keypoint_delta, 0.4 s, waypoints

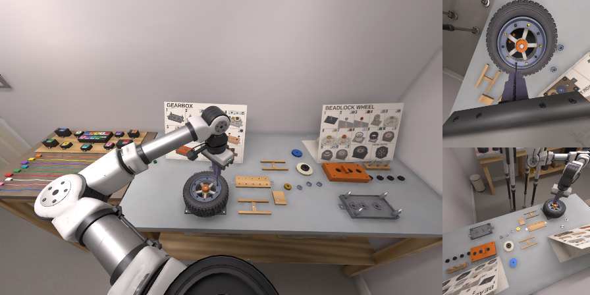R -16 460 376, 0 100 0, -71 0 71, 2. Base. Head 0 42. Camera 627, 0 67 74, 100 0 0

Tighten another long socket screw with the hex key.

R500497500497500504503500496 B500500500
